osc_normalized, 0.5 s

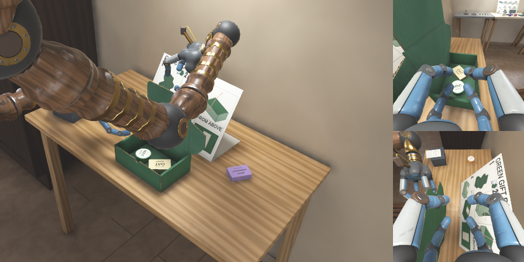R 802 36 304, 1 64 -77, 70 -55 -45, 65, tips 0 -42 179, 42 0 179, 0 42 179, -42 0 179. L 629 106 148, 13 -91 -39, -67 -37 65, 43, tips 0 31 179, 31 0 178, 0 -31 178, -31 0 179. Base. Camera -106 -717 943, 65 47 -60, 62 -78 7

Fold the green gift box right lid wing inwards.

[-0.042, 0.000, -0.013, 0.000, 0.000, 0.000, 0.33, 0.000, 0.000, 0.000, 0.000, 0.000, 0.000, 0.000, 0.000, 0.000, 0.000, 0.000, 0.000, 0.059, -0.084, -0.129, 0.000, 0.000, 0.000, 0.56, 0.000, 0.000, 0.000, 0.000, 0.000, 0.000, 0.000, 0.000, 0.000, 0.000, 0.000, 0.000, 0.000, 0.000, 0.000]
